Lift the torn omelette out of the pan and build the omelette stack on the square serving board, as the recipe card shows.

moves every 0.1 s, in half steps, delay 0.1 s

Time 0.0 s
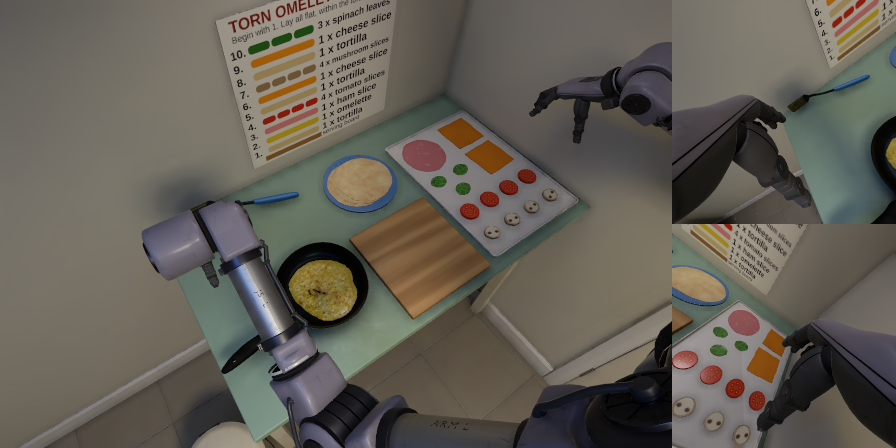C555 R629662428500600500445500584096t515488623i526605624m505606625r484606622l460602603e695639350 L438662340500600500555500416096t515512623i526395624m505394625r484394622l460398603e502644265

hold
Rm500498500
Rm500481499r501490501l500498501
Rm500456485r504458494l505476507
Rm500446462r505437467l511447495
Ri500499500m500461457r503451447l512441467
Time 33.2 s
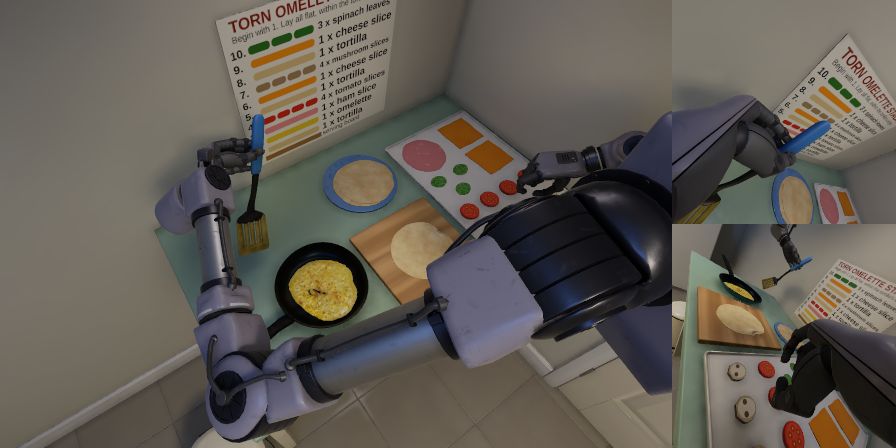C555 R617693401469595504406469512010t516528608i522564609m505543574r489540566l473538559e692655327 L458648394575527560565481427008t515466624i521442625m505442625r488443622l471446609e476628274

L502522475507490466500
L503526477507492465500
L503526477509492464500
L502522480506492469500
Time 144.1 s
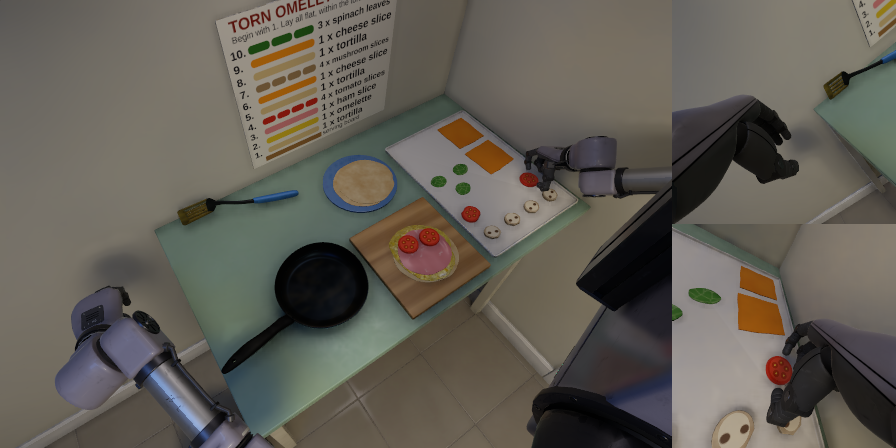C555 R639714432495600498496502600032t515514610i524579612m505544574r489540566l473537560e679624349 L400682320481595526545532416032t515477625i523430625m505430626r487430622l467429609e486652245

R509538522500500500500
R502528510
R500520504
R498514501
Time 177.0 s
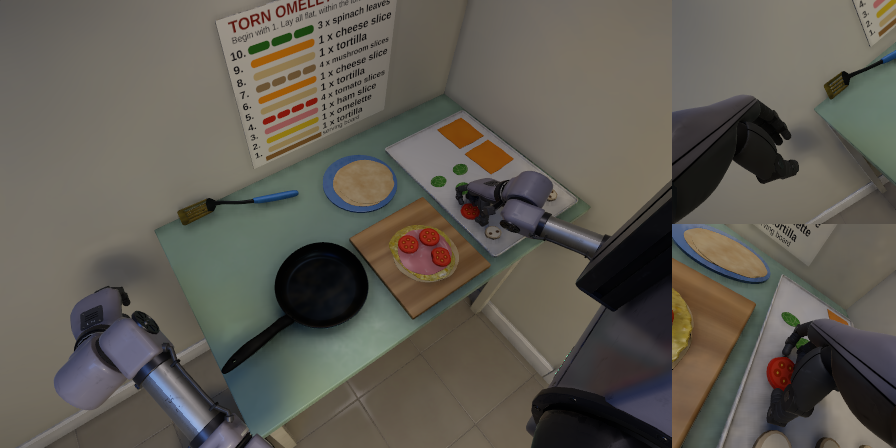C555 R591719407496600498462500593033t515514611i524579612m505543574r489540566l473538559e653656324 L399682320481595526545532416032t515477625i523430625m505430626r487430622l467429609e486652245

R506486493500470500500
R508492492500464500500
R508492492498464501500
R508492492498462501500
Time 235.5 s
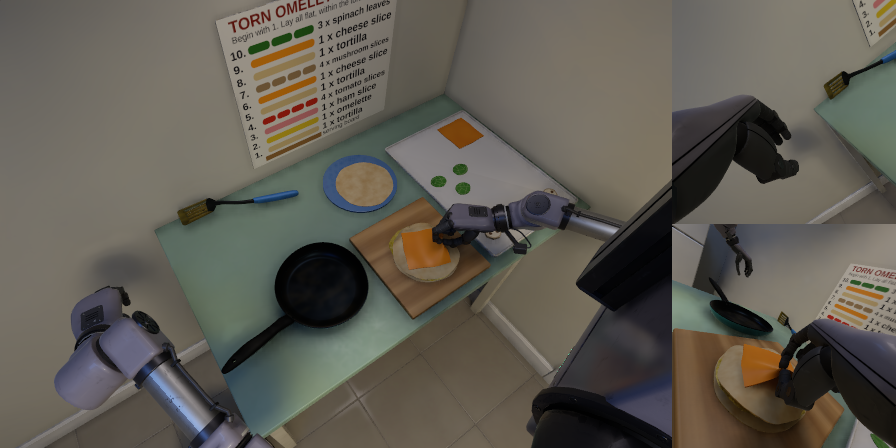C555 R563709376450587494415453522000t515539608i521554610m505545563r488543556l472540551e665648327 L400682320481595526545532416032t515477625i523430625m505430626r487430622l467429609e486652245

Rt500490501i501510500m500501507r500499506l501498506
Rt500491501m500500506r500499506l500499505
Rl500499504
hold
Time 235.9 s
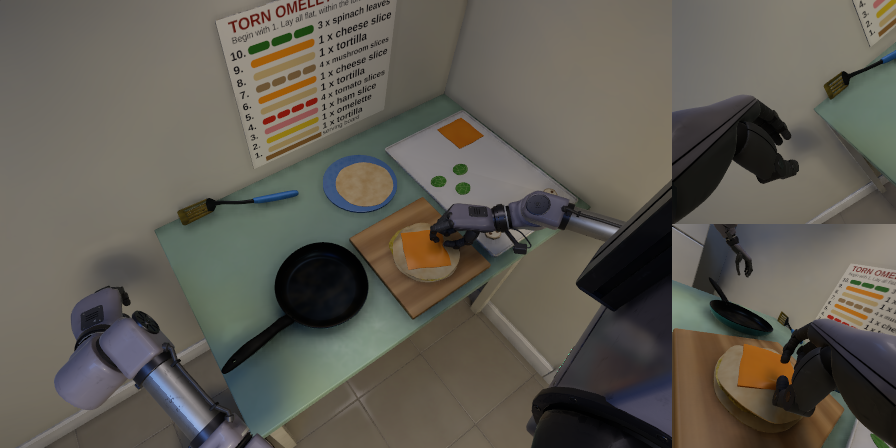C555 R563709376450587494415453522010t515529609i522564609m505544574r489540565l473538559e665648327 L400682320481595526545532416032t515477625i523430625m505430626r487430622l467429609e486652245

Rr500500501
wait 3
R520492502501500497500t500497500i500503500
R541480504501500493500t500493501i501507500
R538466503501500482500t500491501i501510500
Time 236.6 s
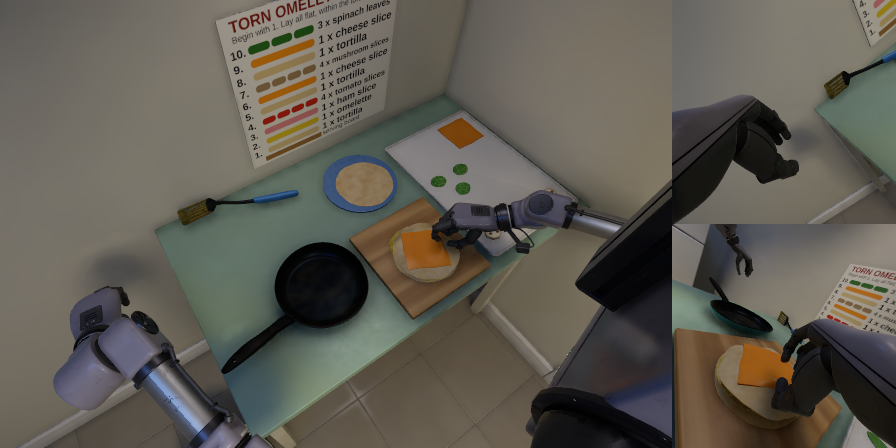C555 R566708376452587495414454521013t515527609i523566609m505544574r489540566l473537560e666646328 L399682320481595526545532416032t515477625i523430625m505430626r487430622l467429609e486652245

R523452503503498471500t500489502i501510501
R517452514504496468500t500493500
R526456530506494467500
R543468549504486468500t500499499
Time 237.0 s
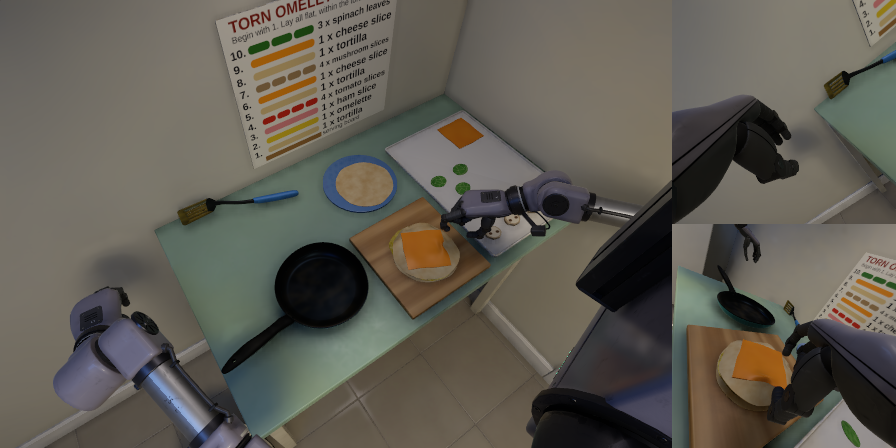C555 R572699378470595496406471519030t515515610i524577610m505544574r489540566l473537560e673639332 L399682320481595526545532416032t515477625i523430625m505430626r487430622l467429609e486652245

R554480562503480472500
R567494565502478475500
R575508555501478478500
R579524527499484483500
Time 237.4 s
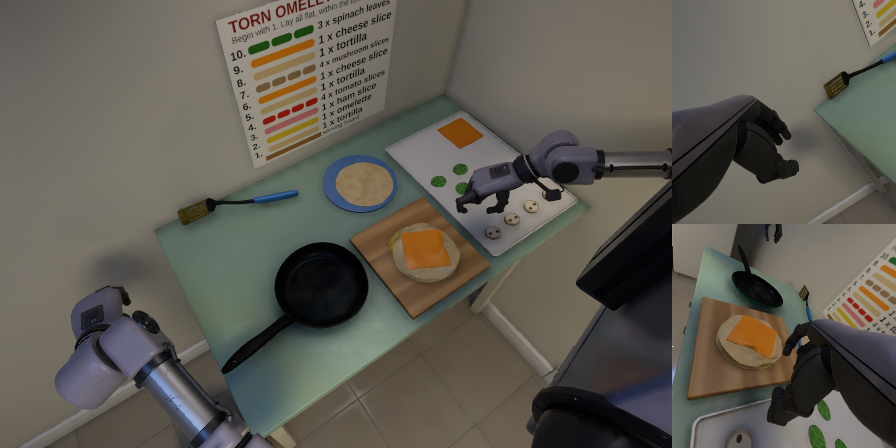C555 R586696391491599495400491504031t515515609i524578610m505544574r489540566l473537560e679619356 L400682321481595526545532416032t515477625i523430625m505430626r487430622l467429609e486652245

R583538502500488489500
R581550481501492491500
R573550473
R554540475499498498500
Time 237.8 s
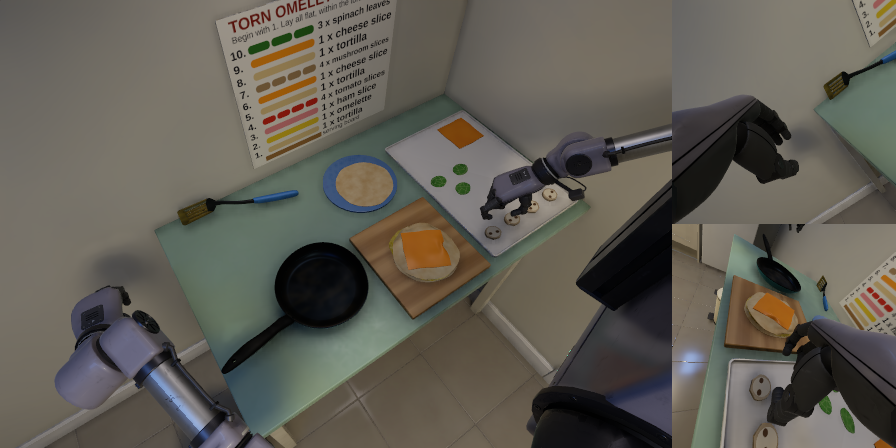C555 R603705390499600495400499496031t515515609i524578610m505544574r489540566l473537560e679601368 L400682320482595526545532416032t515477625i523430625m505430626r487430622l467429609e486652245

R539526484499496498500
R522516491
hold
R502502499
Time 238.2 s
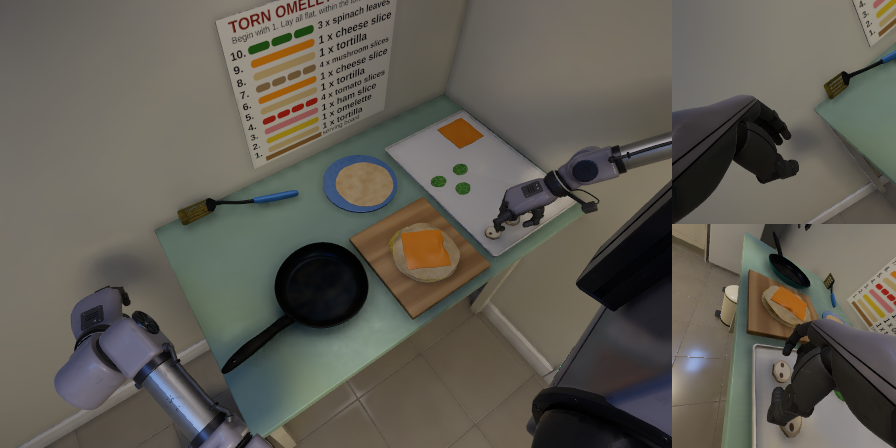C555 R610710387500600495400500494031t515515609i524578610m505544574r489540566l473537560e680600367 L400682320481595526545532416032t515477625i523430625m505430626r487430622l467429609e486652245

hold
hold
hold
R489514509501500497500
R474528515
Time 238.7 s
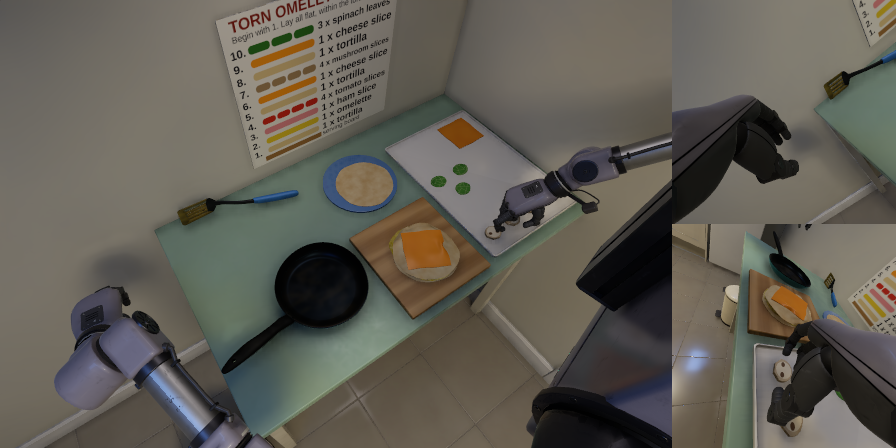C555 R610710387500600495400500494031t515515609i524578610m505544574r489540566l473537560e680600366 L400682320481595526545532416032t515477625i523430625m505430626r487430622l467429609e486652245

R464540513
R466542517
R477536512
R490526502
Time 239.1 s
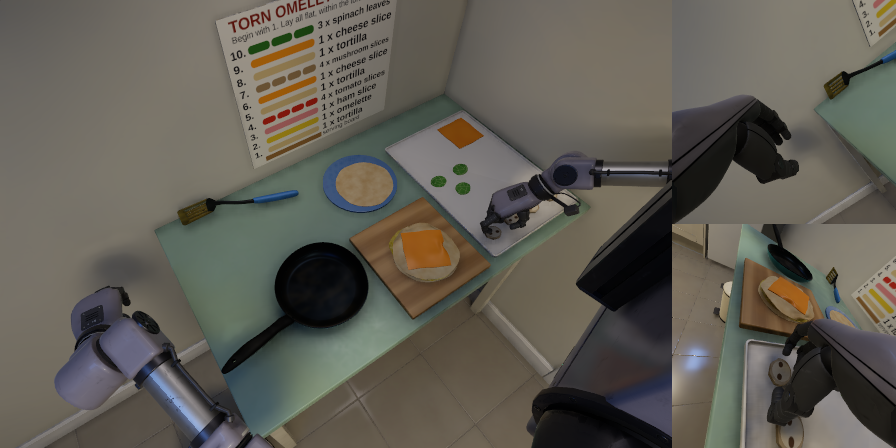C555 R604717390501600495400501494031t515515609i524578610m505544574r489540566l473537560e678625351 L400682320481595526545532416032t515477625i523430625m505430626r487430622l467429609e486652245

R498520501
R497514499
R500508500
hold
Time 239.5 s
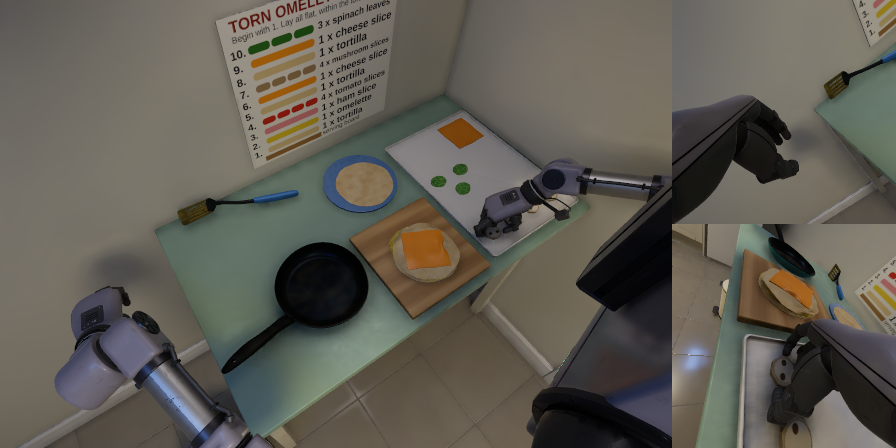C555 R603722391501600495400501494031t515515609i524577610m505544574r489540566l473537560e674632347 L400682320481595526545532416032t515477625i523430625m505430626r487430622l467429609e486652245

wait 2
Rt500503499i499497500
R500504500t500505499i499495499
hold
Rt500505500i499496500
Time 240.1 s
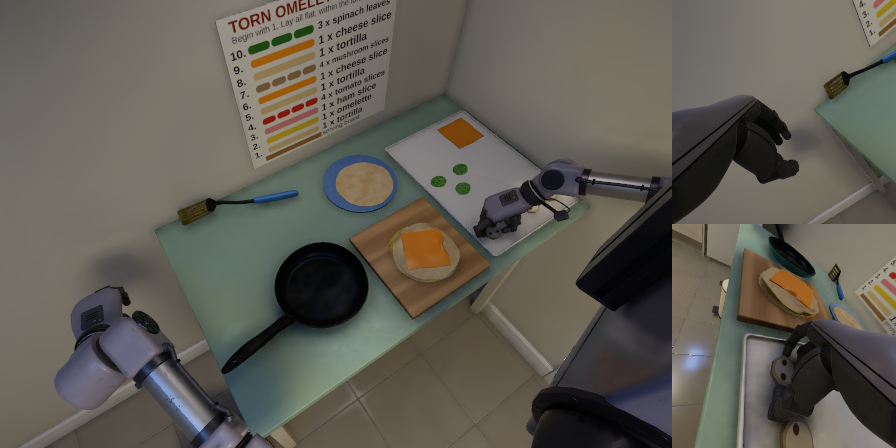C555 R603722391501600495400501494026t515518608i523574609m505544574r489540566l473537560e674633346 L400682320481595526545532416032t515477625i523430625m505430626r487430622l467429609e486652245

Rt500502500i500499500r500500499l500500499
Rt501502500i500499500m500500498r500500498l500500498
R502502499i500498500m500500497r500500497
Rm500500497r500500497l500500498
Rt500502500m500500497r500501498l500501498
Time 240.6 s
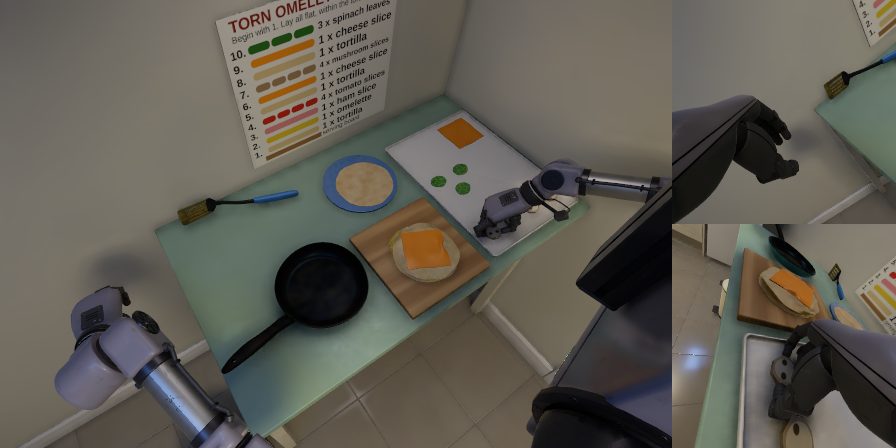C555 R603722391501600495400501494024t516520608i523573609m505544572r489540564l473537558e674633346 L400682320481595526545532416032t515477625i523430625m505430626r487430622l467429609e486652245

hold
Rr500500499
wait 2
R502500499
R502498499i500499500m500500501r500500501
R500496500t500501500
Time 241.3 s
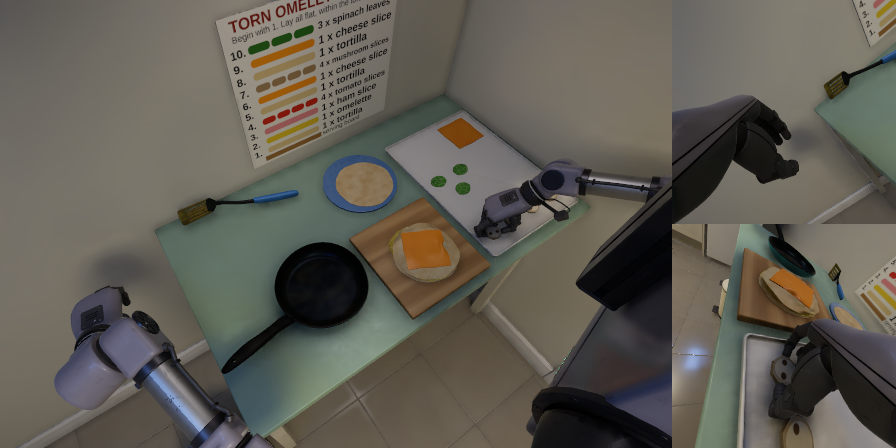C555 R603722391501600495400501494023t515520608i523573609m505544569r489541561l473538556e674633346 L400682320481595526545532416032t515477625i523430625m505430626r487430622l467429609e486652245

R500492500m500500502r500500502l500500501
R500486500
R501480502
R501464502m500500501l500499501
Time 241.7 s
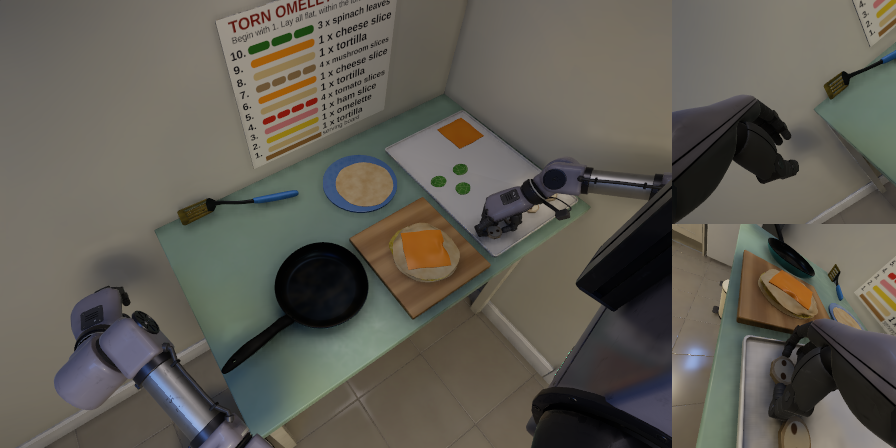C555 R603721391501600495400501494023t515520609i523573609m505544571r489541563l473538557e675631348 L400682320481595526545532416032t515477625i523430625m505430626r487430622l467429609e486652245

R500452500
R500450500r500500501
R499462498
R499478498
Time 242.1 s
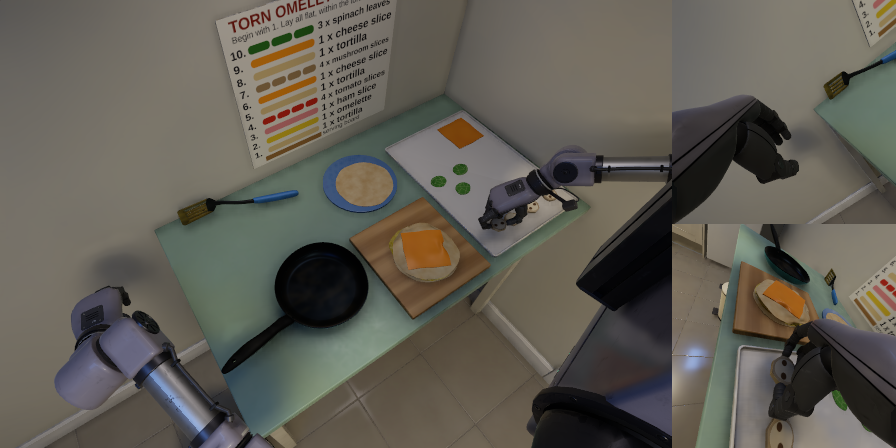C555 R603712391502600495400501494023t515520609i523573609m505544572r489541564l473538558e680618355 L400682320482595526545532416032t515477625i523430625m505430626r487430622l467429609e486652245

hold
hold
hold
hold
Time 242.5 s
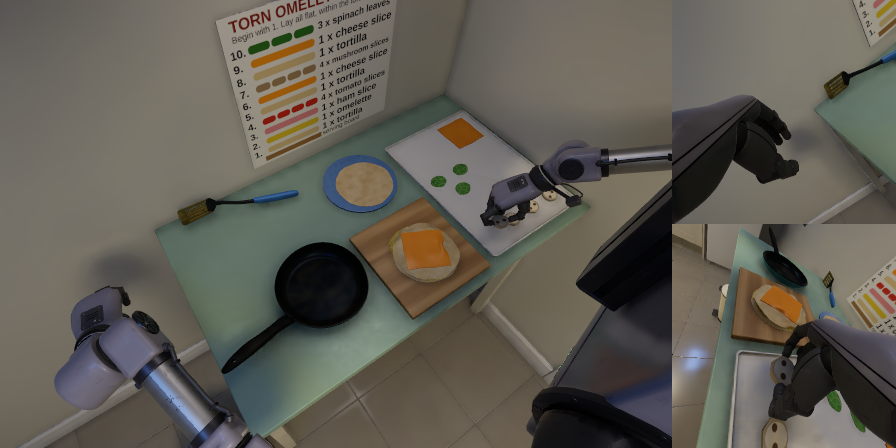C555 R603709391501600495400501494023t515520609i523573609m505544572r489541564l473538558e680613359 L400682320481595526545532416032t515477625i523430625m505430626r487430622l467429609e486652245

hold
R477494497500504500500
R449488491500510500500
R424484485502514499500
R408482483503516501500
